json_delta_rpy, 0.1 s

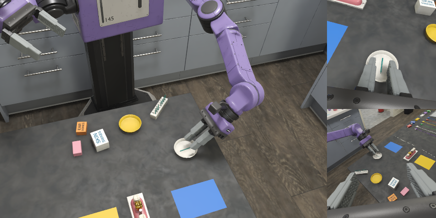R 427 -311 1140, 66 59 -46, 67 -74 1, 94. L 679 -7 863, -2 -74 -67, -100 4 -1, 24. Camera 1118 -359 1643, -57 32 -76, 44 90 5

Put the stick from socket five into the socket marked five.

{"left": {"position": {"x": -0.8, "y": -1.3, "z": -2.7}, "rotation": {"roll": -0.5, "pitch": 0.1, "yaw": 0.0}}}
